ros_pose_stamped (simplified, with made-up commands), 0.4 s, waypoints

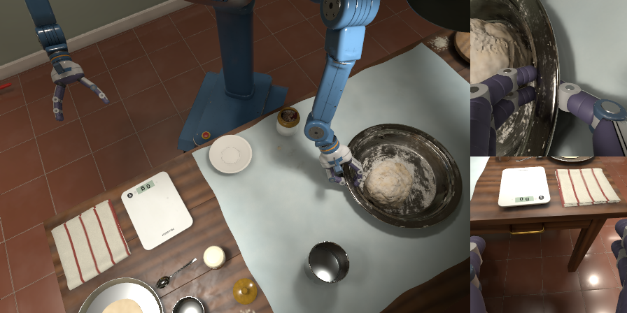R 581 -287 187, 65 56 -51, 67 -74 5, 126, tips 0 -75 146, 12 74 147, -12 74 147. L 539 576 45, 29 61 -74, 40 -78 -48, 7, tips 0 6 143, 12 -19 146, -12 -19 146. Camera 984 389 997, -41 -17 -90, -29 95 -5
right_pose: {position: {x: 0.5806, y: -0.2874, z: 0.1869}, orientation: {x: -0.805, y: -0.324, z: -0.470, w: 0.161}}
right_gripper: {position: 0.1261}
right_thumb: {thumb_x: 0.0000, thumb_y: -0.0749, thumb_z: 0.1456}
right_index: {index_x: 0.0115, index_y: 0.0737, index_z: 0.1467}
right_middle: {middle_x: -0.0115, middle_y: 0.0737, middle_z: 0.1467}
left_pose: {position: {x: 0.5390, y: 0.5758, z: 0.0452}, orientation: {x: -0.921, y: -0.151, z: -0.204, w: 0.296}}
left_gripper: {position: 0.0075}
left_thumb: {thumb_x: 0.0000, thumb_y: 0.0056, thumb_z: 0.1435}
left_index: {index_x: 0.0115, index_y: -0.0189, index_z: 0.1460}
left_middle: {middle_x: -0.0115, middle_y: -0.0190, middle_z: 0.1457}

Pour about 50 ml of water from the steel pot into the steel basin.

right_pose: {position: {x: 0.5803, y: -0.2875, z: 0.1870}, orientation: {x: -0.805, y: -0.324, z: -0.470, w: 0.161}}
right_index: {index_x: 0.0115, index_y: 0.0736, index_z: 0.1468}
right_middle: {middle_x: -0.0115, middle_y: 0.0736, middle_z: 0.1468}
left_pose: {position: {x: 0.5394, y: 0.5744, z: 0.0465}, orientation: {x: -0.922, y: -0.151, z: -0.206, w: 0.292}}
left_gripper: {position: 0.0000}
left_thumb: {thumb_x: 0.0000, thumb_y: -0.0142, thumb_z: 0.1320}
left_index: {index_x: 0.0115, index_y: 0.0008, index_z: 0.1380}
left_middle: {middle_x: -0.0115, middle_y: -0.0008, middle_z: 0.1392}
